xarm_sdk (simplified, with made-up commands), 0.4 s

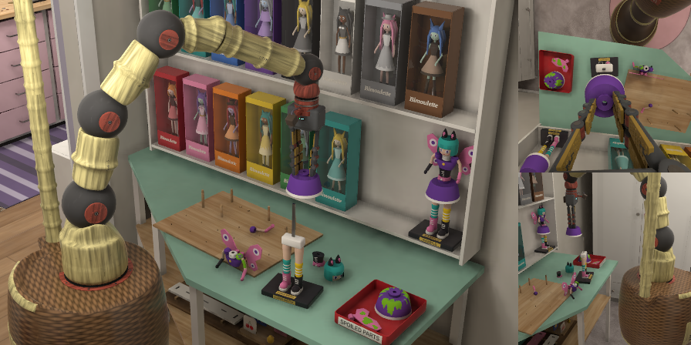R 631 5 1154, 0 -1 -100, -57 82 0, 32. Base. Camera -323 -1654 2064, 40 81 -44, 90 -44 -1
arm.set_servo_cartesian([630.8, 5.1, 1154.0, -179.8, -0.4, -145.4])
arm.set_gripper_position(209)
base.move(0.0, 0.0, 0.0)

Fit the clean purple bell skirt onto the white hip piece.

arm.set_servo_cartesian([603.7, -13.5, 1153.3, -179.8, -0.4, -145.4])
arm.set_gripper_position(172)
